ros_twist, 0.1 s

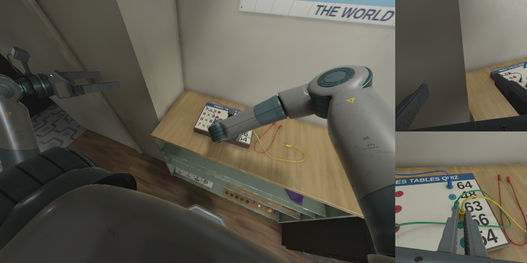R 634 19 895, 76 -24 -61, -31 -95 0, 11. L 417 562 1173, 91 -22 -36, -22 -97 4, 128. Base. Camera 122 33 1471, 55 24 -80, 40 -92 0

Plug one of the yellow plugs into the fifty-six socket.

right_twist: {linear: {x: -0.045, y: 0.004, z: -0.030}, angular: {x: 0.00, y: 0.00, z: 0.00}}
right_gripper: {position: 0.000}
left_twist: {linear: {x: 0.000, y: 0.000, z: 0.000}, angular: {x: 0.00, y: 0.00, z: 0.00}}
left_gripper: {position: 0.128}
cmd_vel: {linear: {x: 0.000, y: 0.000}, angular: {z: 0.00}}
